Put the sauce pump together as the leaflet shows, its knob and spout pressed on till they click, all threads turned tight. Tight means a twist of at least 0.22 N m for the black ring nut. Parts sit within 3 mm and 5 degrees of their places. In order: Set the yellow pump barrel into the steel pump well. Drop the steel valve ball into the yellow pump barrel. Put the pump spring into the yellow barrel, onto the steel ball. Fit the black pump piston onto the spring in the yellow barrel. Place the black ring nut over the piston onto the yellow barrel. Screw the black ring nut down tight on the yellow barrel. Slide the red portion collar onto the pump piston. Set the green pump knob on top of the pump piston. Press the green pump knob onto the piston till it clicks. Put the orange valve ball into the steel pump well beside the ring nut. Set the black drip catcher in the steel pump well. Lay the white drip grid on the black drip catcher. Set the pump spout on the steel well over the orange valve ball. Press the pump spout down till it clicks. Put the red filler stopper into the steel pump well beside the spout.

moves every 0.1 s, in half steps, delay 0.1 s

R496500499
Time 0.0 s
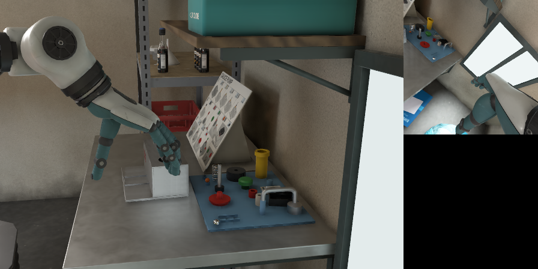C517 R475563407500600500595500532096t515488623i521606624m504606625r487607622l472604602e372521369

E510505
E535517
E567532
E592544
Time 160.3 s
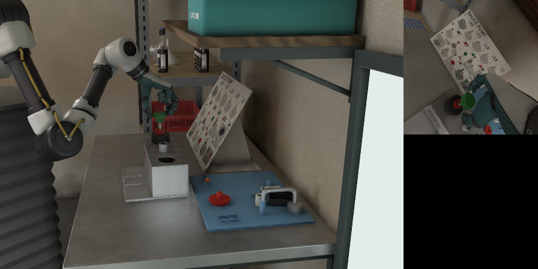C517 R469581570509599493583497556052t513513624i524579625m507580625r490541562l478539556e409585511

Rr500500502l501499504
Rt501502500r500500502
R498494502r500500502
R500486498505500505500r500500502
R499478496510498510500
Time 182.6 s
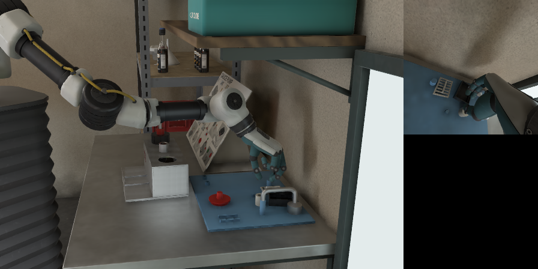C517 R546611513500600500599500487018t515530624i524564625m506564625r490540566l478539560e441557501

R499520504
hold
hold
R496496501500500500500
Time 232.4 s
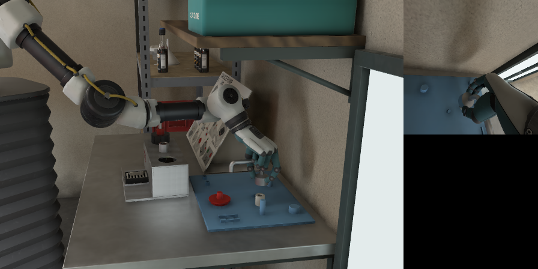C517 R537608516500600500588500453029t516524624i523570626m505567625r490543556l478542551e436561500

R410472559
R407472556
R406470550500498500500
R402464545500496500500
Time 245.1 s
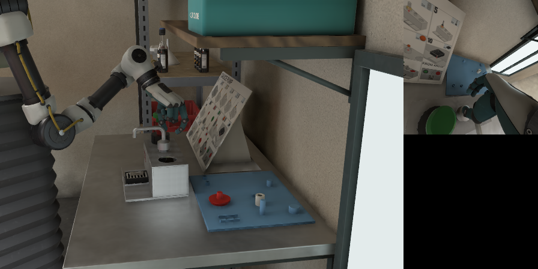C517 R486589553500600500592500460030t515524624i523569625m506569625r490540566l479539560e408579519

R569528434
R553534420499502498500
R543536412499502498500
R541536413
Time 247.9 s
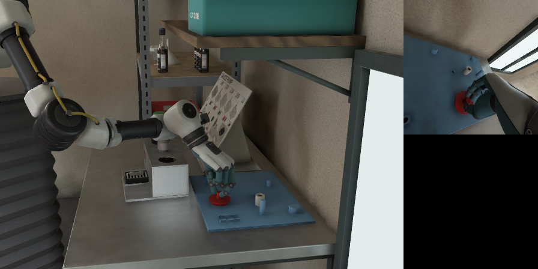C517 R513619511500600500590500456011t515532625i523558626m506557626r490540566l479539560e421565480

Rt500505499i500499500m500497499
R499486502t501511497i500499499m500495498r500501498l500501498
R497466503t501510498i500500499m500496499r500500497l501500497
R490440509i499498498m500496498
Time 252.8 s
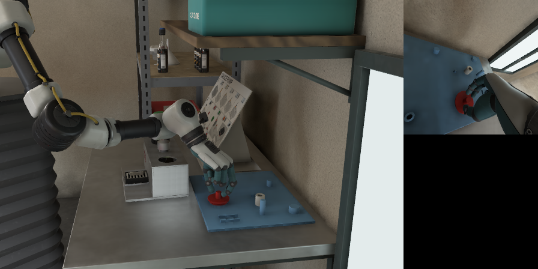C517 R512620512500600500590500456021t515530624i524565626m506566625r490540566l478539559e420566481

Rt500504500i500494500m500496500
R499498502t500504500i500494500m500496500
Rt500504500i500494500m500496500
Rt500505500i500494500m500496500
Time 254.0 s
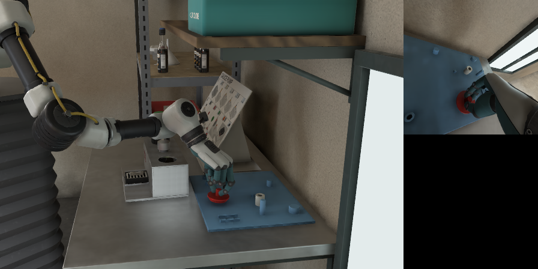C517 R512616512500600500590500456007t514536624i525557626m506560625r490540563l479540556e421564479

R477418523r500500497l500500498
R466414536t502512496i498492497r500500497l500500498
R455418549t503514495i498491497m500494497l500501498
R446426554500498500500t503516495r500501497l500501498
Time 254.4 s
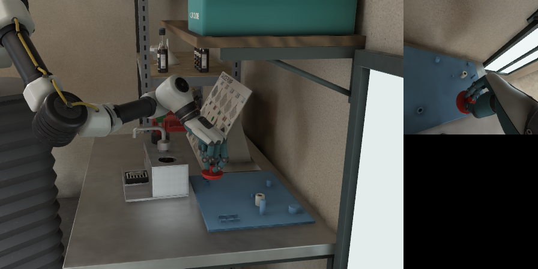C517 R506600519500600500590500456007t514536624i525556626m506559625r490540559l479540554e423560475

R433442553i497490496l500501498
R420458550t503516495m500493497l500501498
R410478545r499501499
R407492539
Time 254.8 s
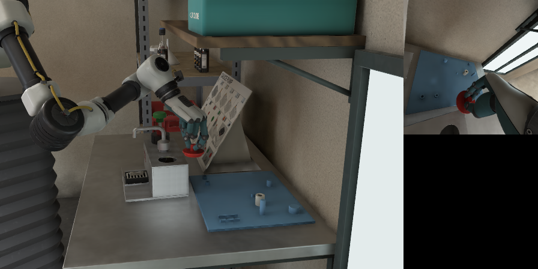C517 R491591528501600500590499457007t514536624i524556626m506559625r490541557l478542552e417567480

R418502532
R438510525r500501499
R462514514
R483514507t503511497i498492498m499495498r500501499
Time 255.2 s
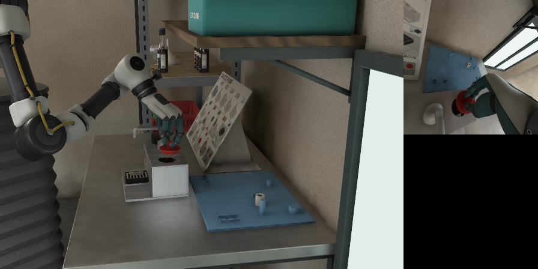C517 R477593533501600500590499457007t514536624i524556626m507559625r490542556l478542551e404576489

R497512503
R501508502i498492497
Rm500496498
R499500502500502500500
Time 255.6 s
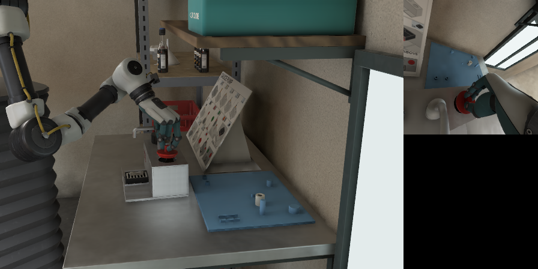C517 R477595532500600500590500457007t514535625i524556626m506559625r490543556l478542551e403577489

hold
hold
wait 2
R497500503503500497500
R495502503505498495500
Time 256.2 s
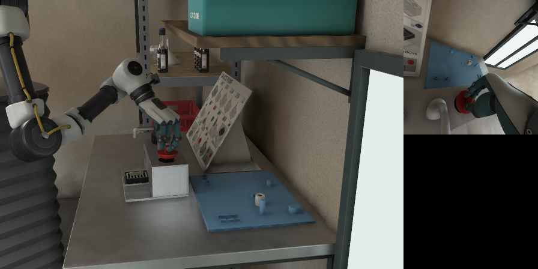C517 R477595533500600500590500456007t514535625i524556626m506559625r490543556l478542551e402577489

R497508503
R499512502501500498500
R499516502
R499514502
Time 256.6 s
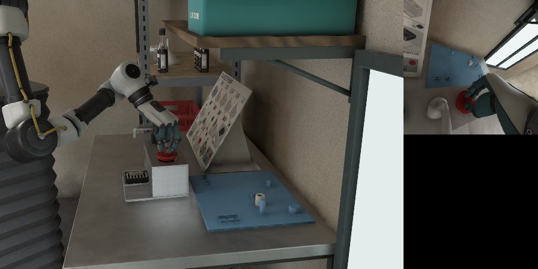C517 R477598533503600503590499456007t514535625i524556626m506559625r490543556l478542551e400577488

R499508502
hold
hold
hold
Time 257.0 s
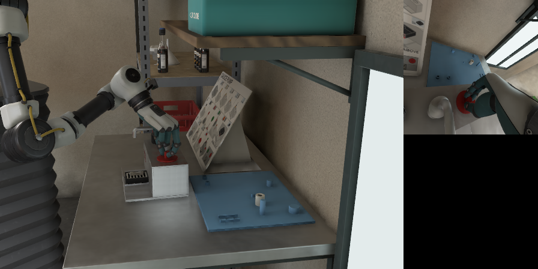C517 R477599533503600503590499456007t514535625i524556626m506559625r490543556l478542551e399577488

hold
hold
R499498504
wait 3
Rt501506498i499496499m500498499
Rt500501500i500499500m500499500
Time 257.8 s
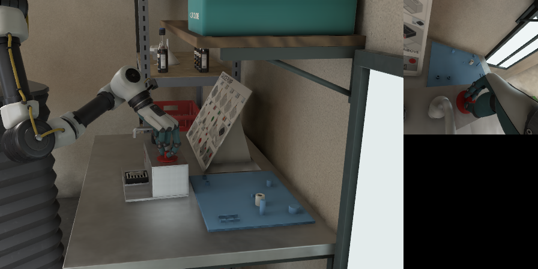C517 R477600533503600503590499456008t514535625i525557626m506559625r490543556l478542551e399577489

Rt500498500i500502500m500502500
R501498502t500496500i500504500m500504500
Rt501491500i500512499m500510500r500499502l500499501
Ri499512499m500511500r500497503l501498505
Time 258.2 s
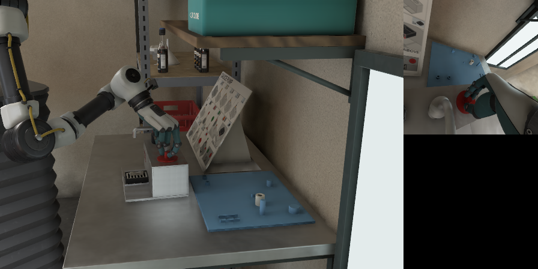C517 R477600533503600503590499456016t514531625i525561626m506563625r490543556l478542551e399577489

R499498502t501495499i499507499m500505500r500498506l500499503
Ri499501499m500499500r500499504l501499506
Ri500498500l500499504
Rr500500502
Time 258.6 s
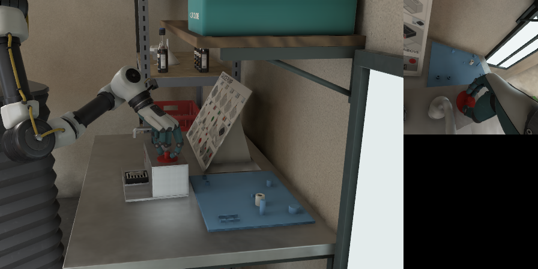C517 R477600533503600503590499456026t515526624i524568625m506568625r490540562l478540557e399577489

Rr500500502
Rr500500502l501500501
Rr500500502l501500501
R499494502t500493500i500507500m500507500r500500502
R499478504500498500500t500490500i500510500m500510500r500500502
R502456506500494500500
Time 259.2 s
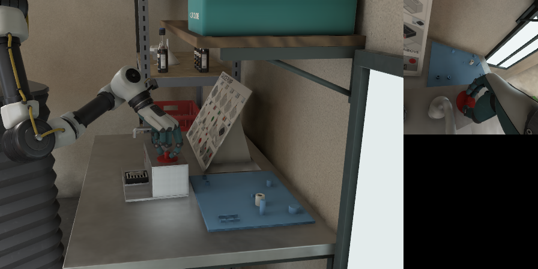C517 R477599533503600503590499456032t515523624i524570625m506570625r490540565l479539559e400577489

R510440514498484501500
R516430521498474501500
R520422522496466501500
R517420518496464501500
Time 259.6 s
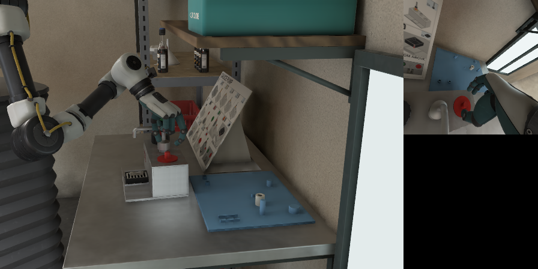C517 R479587536502600502595498468045t515517624i524577625m506577625r490540566l479539559e410573486

R497424519497464503500
R475432521499466502500
R460456521499474502500
R458478520499482502500
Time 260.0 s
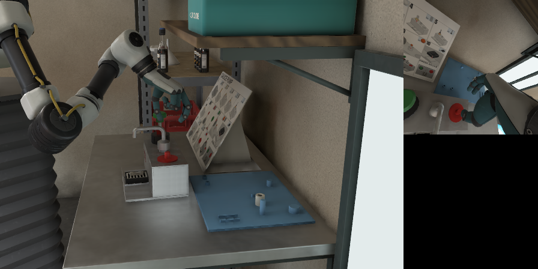C517 R478573539501600501600499492045t515516624i524577625m506577625r490540566l479539559e419566480

R471492516
R489496511500496500500
R500498506
hold
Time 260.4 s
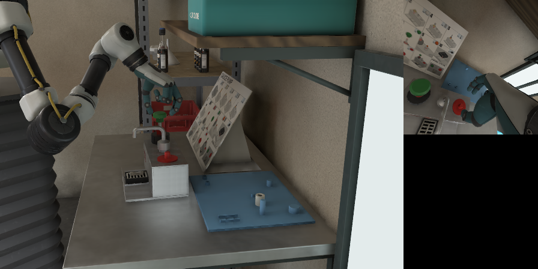C517 R473572541500600500600500499045t515516624i524577625m506577625r490540566l479539559e417569483

hold
hold
hold
R496498507
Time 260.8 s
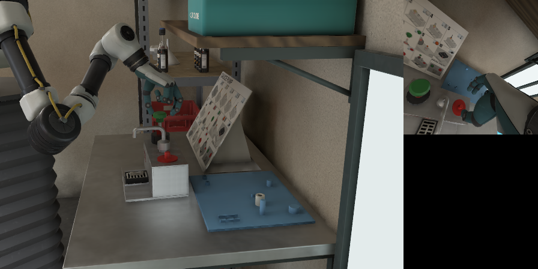C517 R473572541500600500600500499045t515516624i524577625m506577625r490540566l479539559e417568483

hold
hold
hold
hold
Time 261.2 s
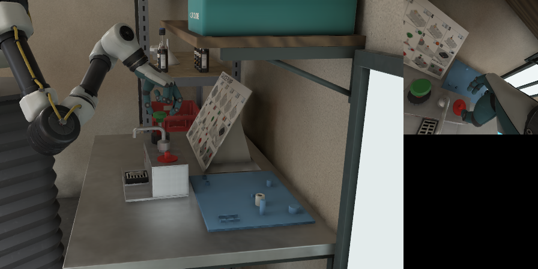C517 R473572541500600500600500499045t515516624i524577625m506577625r490540566l479539559e416569484

hold
hold
hold
hold
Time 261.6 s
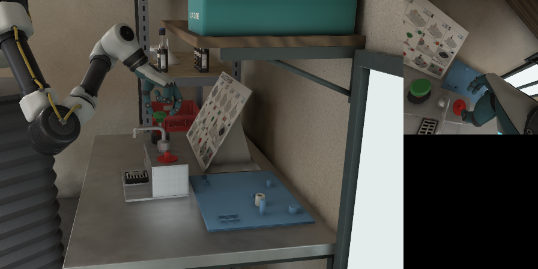C517 R473572541500600500600500499045t515516624i524577625m506577625r490540566l479539559e416569484

hold
hold
hold
hold
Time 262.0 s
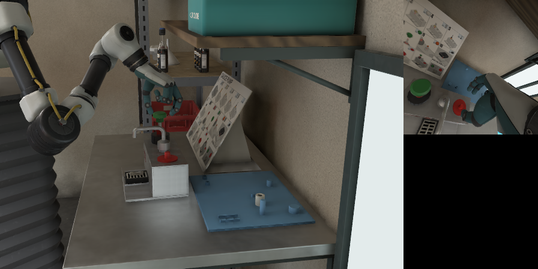C517 R473572541500600500600500499045t515516624i524577625m506577625r490540566l479539559e416569484

done
